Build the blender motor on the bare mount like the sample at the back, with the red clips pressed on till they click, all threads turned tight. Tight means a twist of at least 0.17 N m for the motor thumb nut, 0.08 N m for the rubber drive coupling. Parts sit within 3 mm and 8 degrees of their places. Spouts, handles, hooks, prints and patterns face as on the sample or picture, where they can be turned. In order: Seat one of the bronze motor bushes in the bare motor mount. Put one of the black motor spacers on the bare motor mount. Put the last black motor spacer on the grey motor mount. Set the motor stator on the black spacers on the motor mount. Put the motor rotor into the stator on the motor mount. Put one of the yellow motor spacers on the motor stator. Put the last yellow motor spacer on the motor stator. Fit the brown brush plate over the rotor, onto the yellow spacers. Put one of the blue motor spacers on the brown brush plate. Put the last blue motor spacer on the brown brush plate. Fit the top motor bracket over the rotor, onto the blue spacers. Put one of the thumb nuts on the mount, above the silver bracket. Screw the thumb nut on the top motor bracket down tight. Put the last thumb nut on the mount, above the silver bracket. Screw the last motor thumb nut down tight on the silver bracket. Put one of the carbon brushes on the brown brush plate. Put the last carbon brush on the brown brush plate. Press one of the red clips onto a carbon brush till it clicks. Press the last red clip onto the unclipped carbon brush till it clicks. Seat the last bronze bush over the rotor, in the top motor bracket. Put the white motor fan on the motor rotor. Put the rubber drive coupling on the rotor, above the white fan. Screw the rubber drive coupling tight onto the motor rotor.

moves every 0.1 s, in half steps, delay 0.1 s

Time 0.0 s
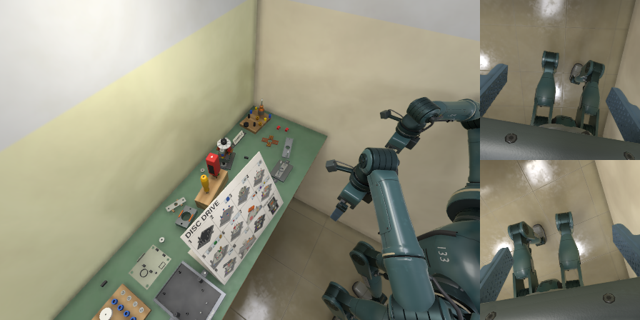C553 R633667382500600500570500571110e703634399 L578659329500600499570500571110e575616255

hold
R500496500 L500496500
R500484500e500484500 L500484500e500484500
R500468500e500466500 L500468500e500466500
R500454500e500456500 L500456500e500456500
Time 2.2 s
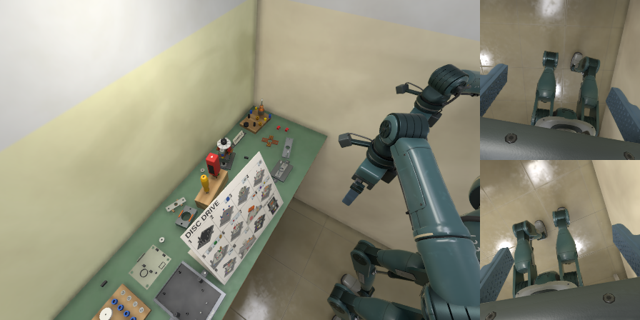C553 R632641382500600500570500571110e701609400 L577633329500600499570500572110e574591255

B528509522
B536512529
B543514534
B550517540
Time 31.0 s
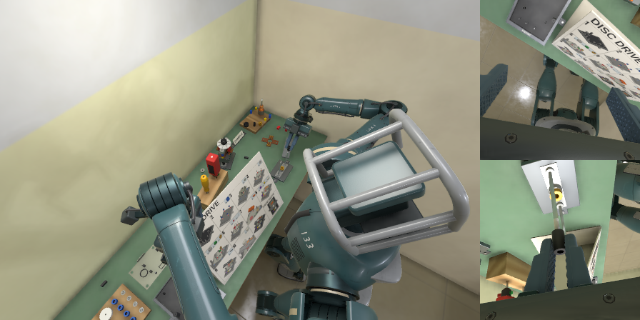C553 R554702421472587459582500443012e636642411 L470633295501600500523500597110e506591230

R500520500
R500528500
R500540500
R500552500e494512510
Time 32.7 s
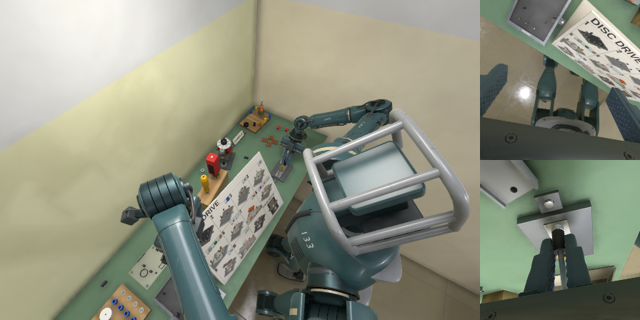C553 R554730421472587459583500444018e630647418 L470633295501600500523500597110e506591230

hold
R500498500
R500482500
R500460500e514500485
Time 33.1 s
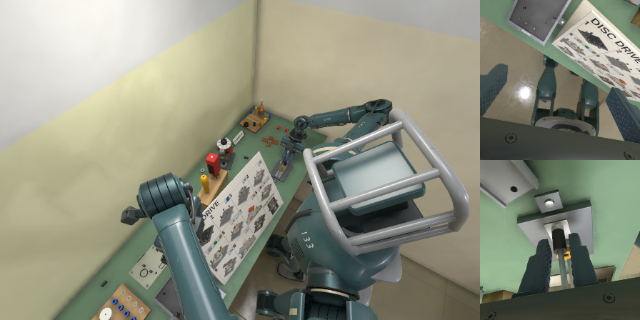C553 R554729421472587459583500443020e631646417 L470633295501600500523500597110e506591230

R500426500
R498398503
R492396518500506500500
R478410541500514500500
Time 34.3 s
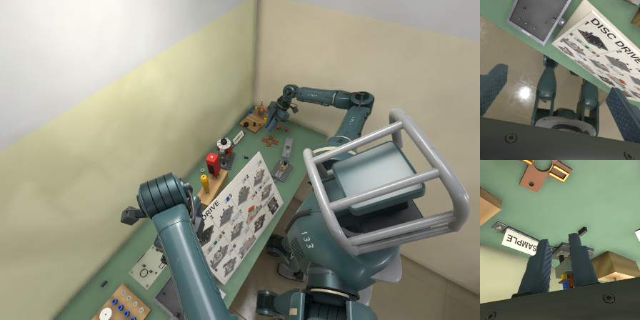C553 R530712467454586480539500408020e612647432 L470633295501600500523500597110e506591230

R444544611503542499500
R446542603502538501500
R460532579502528501500
R475522550501520498500
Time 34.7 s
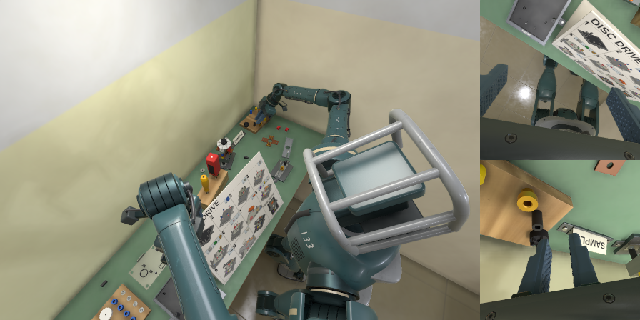C553 R519720488450586492514500401020e596652439 L470633295501600500523500597110e506591230

R490510524
hold
hold
hold
R500506500
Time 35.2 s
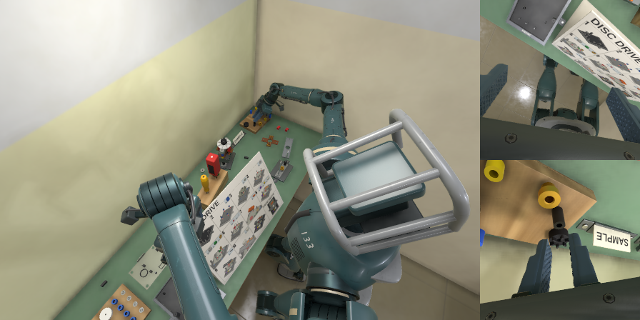C553 R518721491450587495510500400020e593653440 L470633295501600500523500597110e506591230

R499514497
R498526496502500501500
R498536496
R501534498
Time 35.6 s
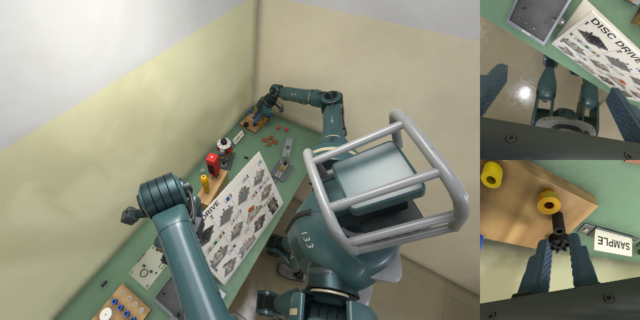C553 R518725490450587496510501400020e592653440 L470633295501600500523500597110e506591230

R500524500
R500512500
hold
hold
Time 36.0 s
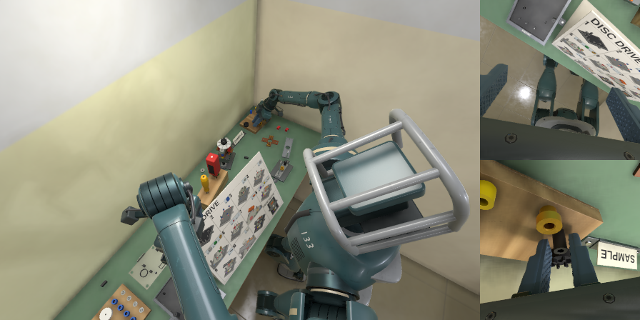C553 R518729490450587496510501400020e591654440 L470633295501600500523500597110e506591230

R500500500500500500479
hold
hold
hold
R500498500
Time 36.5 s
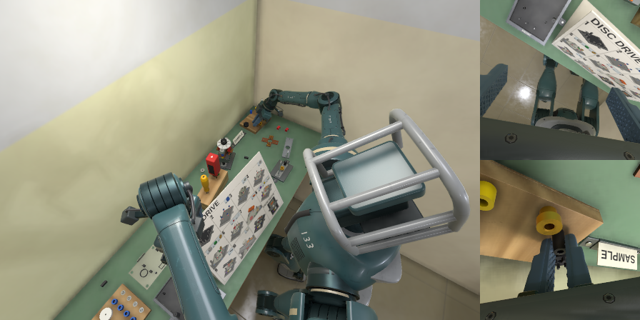C553 R518729490450587496510501400012e591654440 L470633295501600500523500597110e506591230

R502490497500498500500
R504478489500492500500
R509466466500474500500
R514462441500456500500
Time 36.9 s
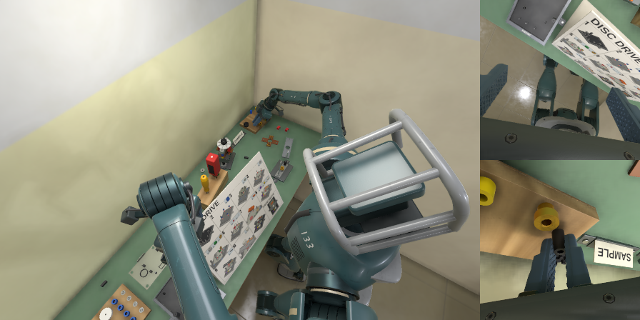C553 R519726488450587494515501401012e594653439 L470633295501600500523500597110e506591230

R520466419500440500500e533494492
R524470408498430499500e530498492
R527472402498426499500e523498493
R528472401498426499500e517496494
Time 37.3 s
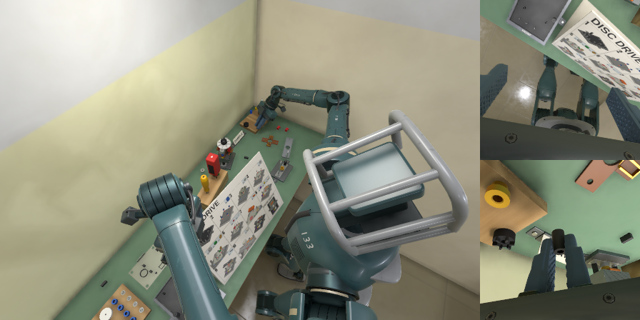C553 R523719470459587472557501418012e600651437 L470633295501600500523500597110e506591231

R530472402498424499500
R532472403498424499500
R531474404498424499500
R533474405500424500500
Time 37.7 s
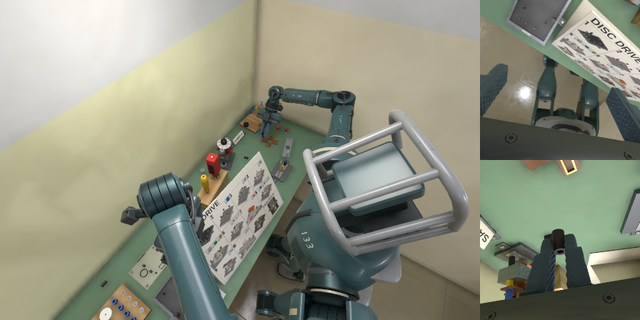C553 R529713449480587455592501462012e603650436 L470633295501600500523500597110e506591231

R533472408500426500500
R533472408498426499500
R532474410498424499500
R531474412499424497500
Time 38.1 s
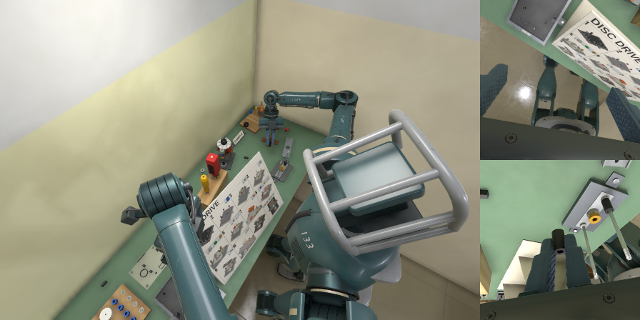C553 R536707429508587451599501517012e603650436 L470633295501600500523500597110e506591231

R529474415499428497500
R527476423498434499500
R520482442497450501500
R511488465500470500500
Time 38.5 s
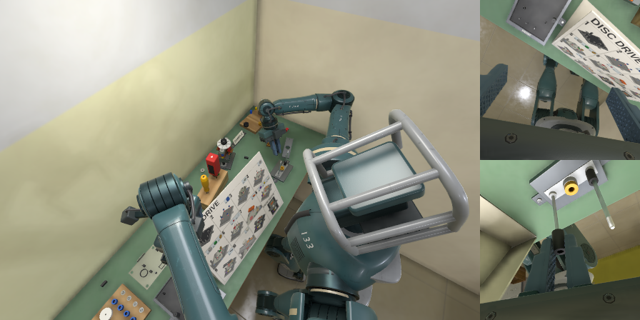C553 R542702412532587462577500564012e599650438 L470633295501600500523500597110e506591231

R506494482500486500500
hold
hold
hold
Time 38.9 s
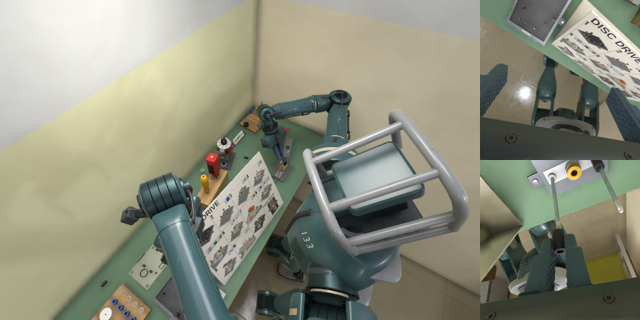C553 R543700408535587465570500571012e598651438 L470633295501600500523500597110e506591231

R503500499
R506502494
R508502491
R510504492
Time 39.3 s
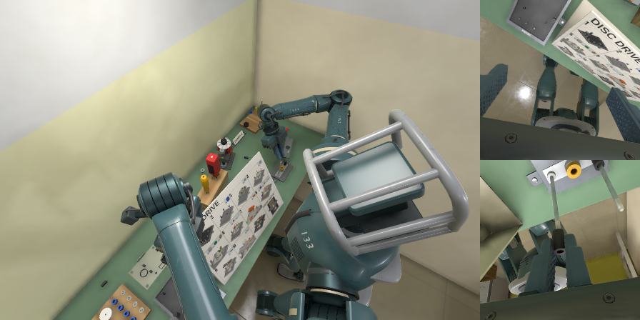C553 R544701407535587465570500571012e599650438 L470633295501600500523500597110e506591231

R507506492
R503506495
R501508498
R500512500
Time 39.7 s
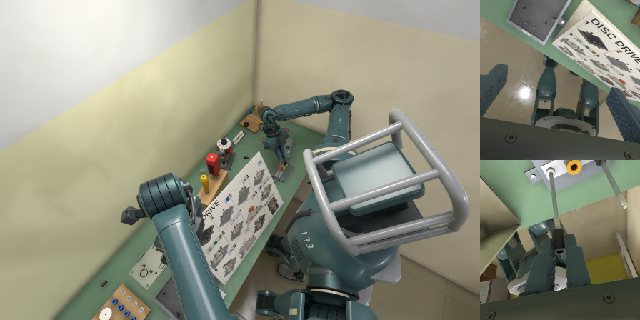C553 R545702406535587465570500571012e600650437 L470633295501600500523500597110e506591231

R500520500
R500530500
R500542500
R499552502
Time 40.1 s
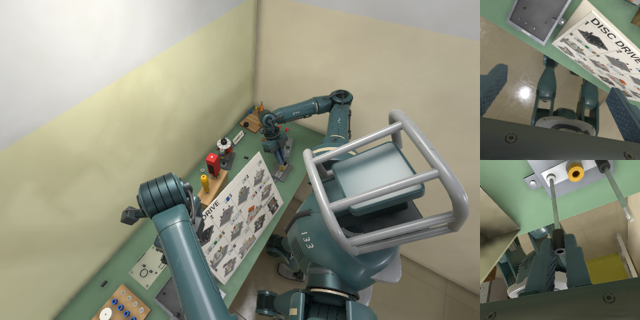C553 R545709406535587465570500571012e599650438 L470633295501600500523500597110e506591231

R499558502
R500558500500500500500
R500558500
R500556500
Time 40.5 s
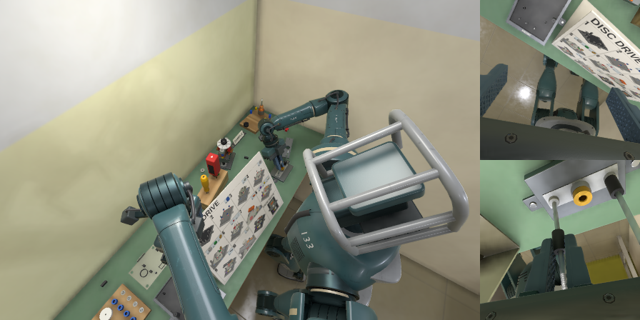C553 R545721406536587465570500571012e596651439 L470633295501600500523500597110e506591231

R500548500
R500536500
R500522500
R500512500
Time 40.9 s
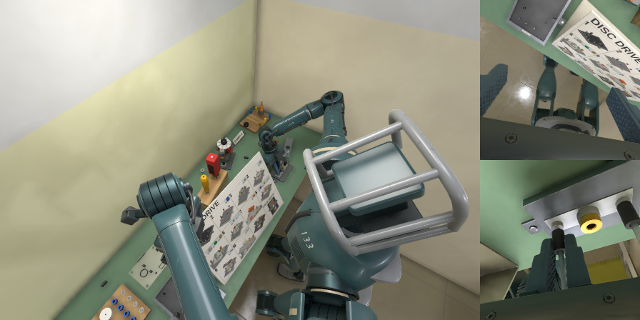C553 R545730406536587465570500571012e593653439 L470633295501600500523500597110e506591231

hold
hold
hold
R499502502500500500510
R499502502500500500508
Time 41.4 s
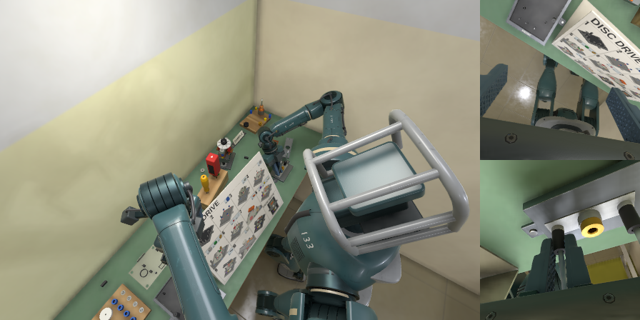C553 R545730406536587465570500571015e593653440 L470633295501600500523500597110e506591231

R500500500
hold
R500494500
R500486500
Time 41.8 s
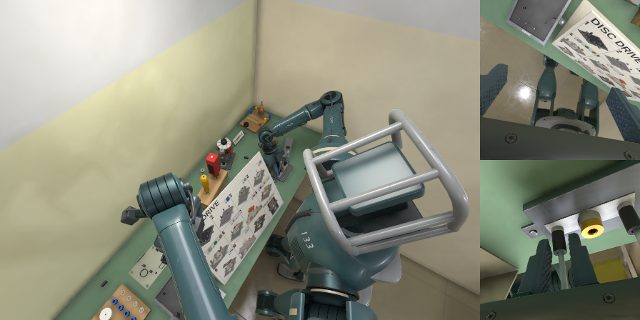C553 R545730406536587465570500571020e593653439 L470633295501600500523500597110e506591231

R500474500
R500462500
R500460500
R500470500
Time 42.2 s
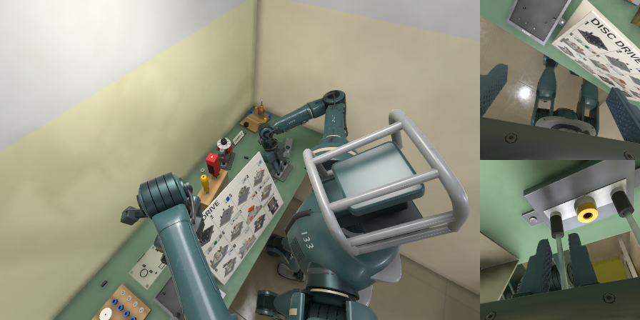C553 R545723406535587465570500571020e596651439 L470633295501600500523500597110e506591231

R500482500
hold
hold
hold
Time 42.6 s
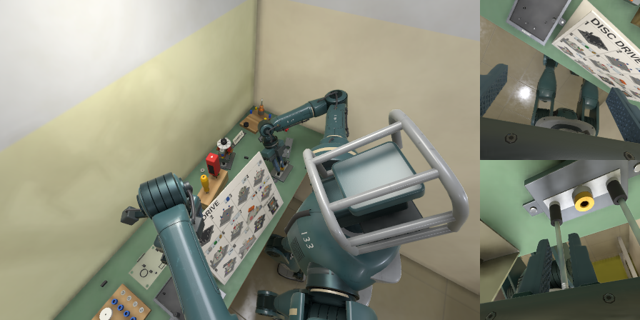C553 R545720406535587465570500571020e596651439 L470633295501600500523500597110e506591231

R501488498500500500540
R501474498500500500540
R500450500500500500540
R496430500500500500537
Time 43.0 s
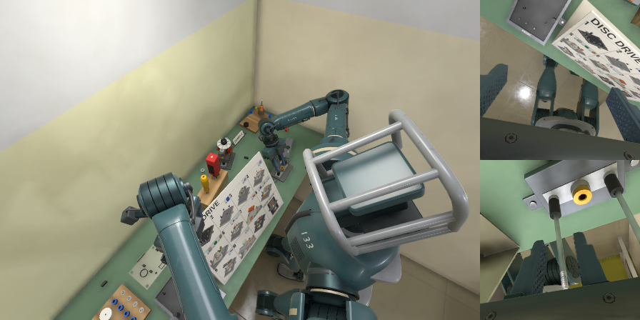C553 R545714406535587465570500571040e598650438 L470633295501600500523500597110e506591231

R479422497502506501500
R457420493502512504500
R428424488506520506500
R405428484509526508500
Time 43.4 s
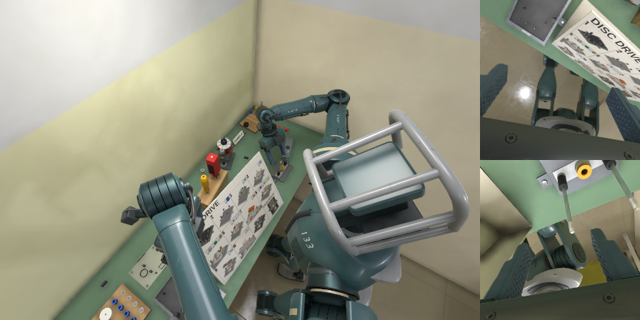C553 R536697405530589465576500565068e593651439 L470633295501600500523500597110e506591231

R394430484509530508500
R390432482509532508500
R389434479510532506500e392498502 Le500500500
R390438477513532505500
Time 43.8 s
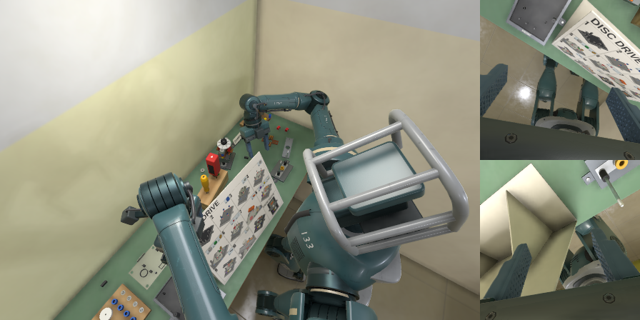C553 R513682401517593467589500546068e571653442 L470633295501600500523500597110e506591231

R388446469513532505500
R388456462513530505500
R387466455513530505500
R390476447513532505500e402464458
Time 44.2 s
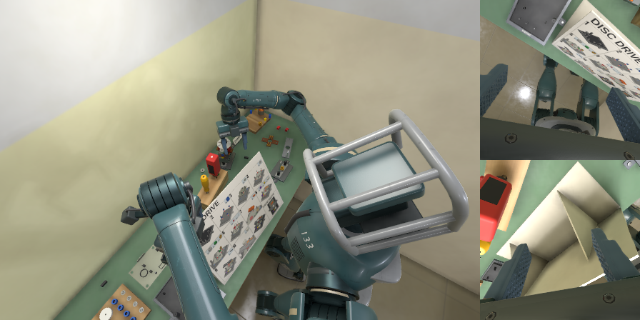C553 R488672393507596474597499524068e547650436 L470633295500600500523500597110e506591231

R398496437514532504500e415460455
R409516430514532504500
R416538422512532503500
R419552417513530501500
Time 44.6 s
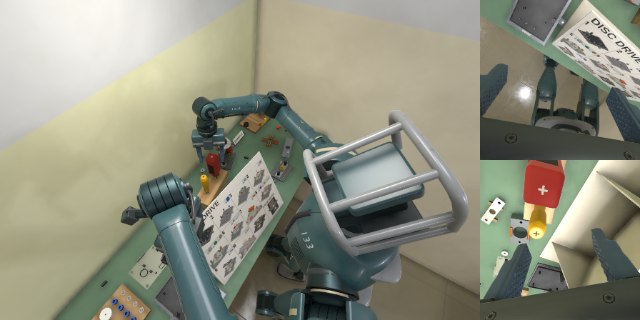C553 R467674379500599483600500499068e528644425 L470633295501600500523500597110e506591231

R421558417513530501500
R421558417513532501500
R421556417513532498500
R425556419513530498500
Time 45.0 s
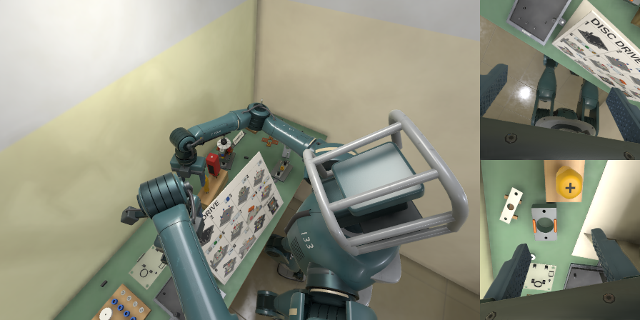C553 R450685360499600494597500476068e510645407 L470633295501600499523500597110e506591231

R435560429511526497500
R451560446508520498500
R470550468504512500500
R487534487
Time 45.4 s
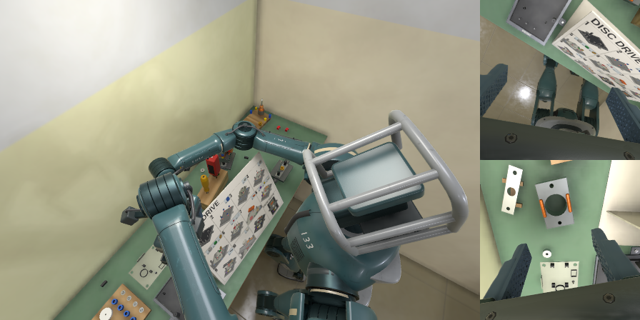C553 R439696348500600500592500461068e501648389 L470633295501600500523500597110e506591231

R497518498500502500500
hold
hold
hold
hold
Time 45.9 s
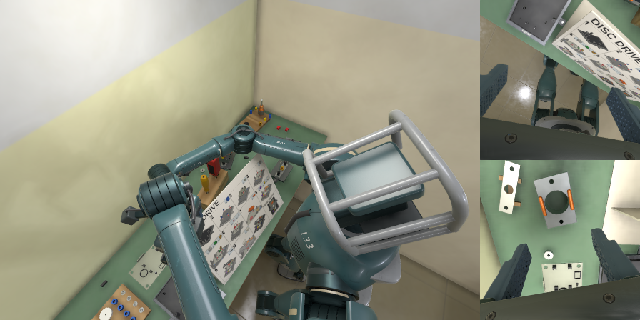C553 R438699348500600500592500461068e501649389 L470633295501600500523500597110e506591231

Re502480501
R500502500e503462499
R500500500e501456494
Re502460492
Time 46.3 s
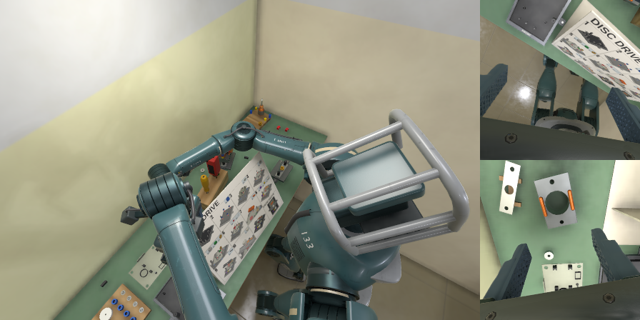C553 R438699348500600500592500461068e502643388 L470633295501600500523500597110e506591231

Re502466492
Re503464490
Re504466489
R500500500
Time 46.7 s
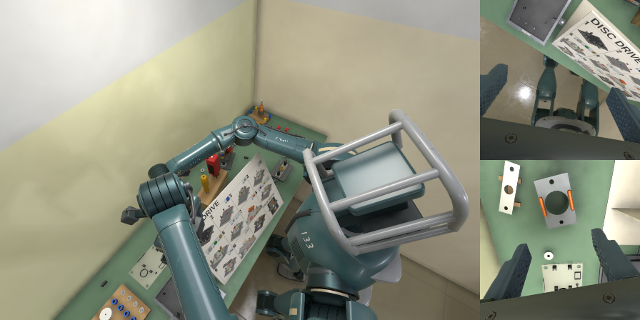C553 R438699348500600500592500460068e502635386 L470633295501600500523500597110e506591231

hold
hold
R501512503
R502528504
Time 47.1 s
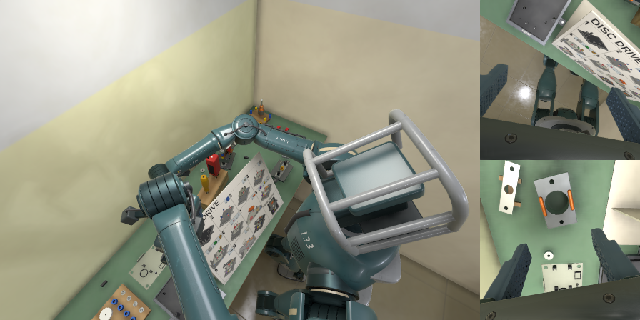C553 R438699348500600500592500461068e502635386 L470633295501600500523500597110e506591231

R504552509
R504570514
R504578514
R504574514
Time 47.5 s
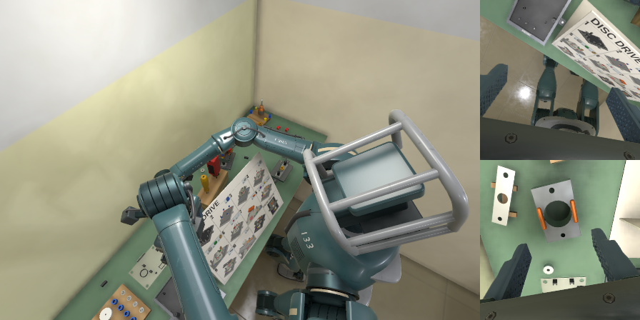C553 R439713351500600500592500461068e502642388 L470633295501600500523500597110e506591231

R503558511
R503536506502498501500
R501516503
R500504500500500500500
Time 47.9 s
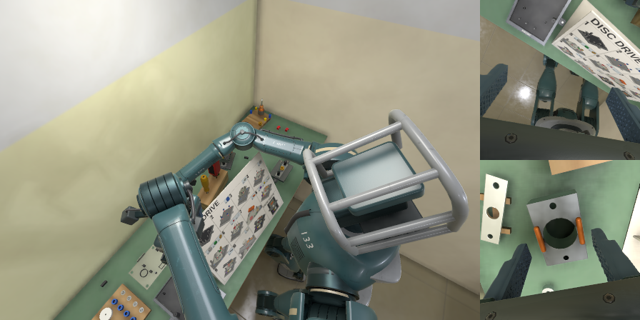C553 R440722352500600501592501461068e501646389 L470633295501600500523500597110e506591231

hold
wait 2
R500502500
R500508500
R500518500
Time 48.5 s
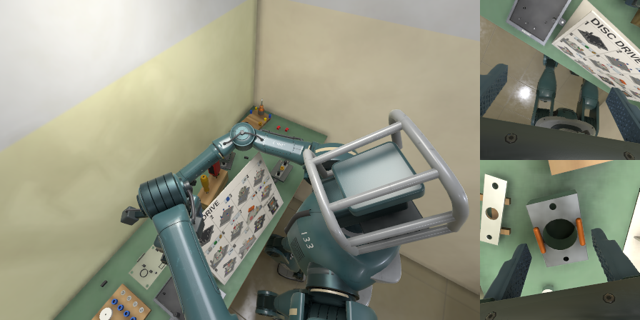C553 R440723352500600501592501461068e501647389 L470633295501600500523500597110e506591231

R500528500
R500536500
R500536500
R500528500
